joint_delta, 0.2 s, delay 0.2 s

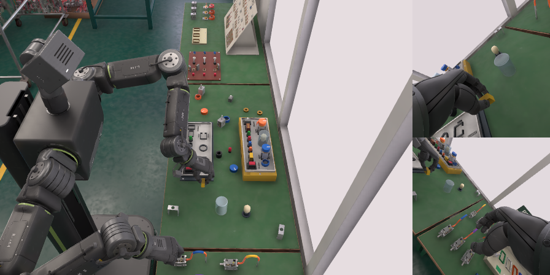R joints 120 103 -105 131 85 -69 16, 389 -366 191, 0 0 -100, 97 25 0, 28, tips 12 19 104, 20 59 106, 5 60 105, -8 34 55, -18 33 50. L joints 102 11 -116 108 56 -73 112, 486 -30 67, 0 -1 -100, -100 -6 1, 7, tips 13 -28 104, 21 -47 106, 6 -48 105, -8 -34 48, -18 -35 43. Torso joints 717. Base. Camera 494 -762 1090, 0 68 -74, 100 1 1

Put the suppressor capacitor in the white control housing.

R499500498501498502501501t500500500i500500500m500500500r500500500l500500500 L643609436665540543520493t503477491i496512495m499511495r500499499l500500500 T501 B500500500
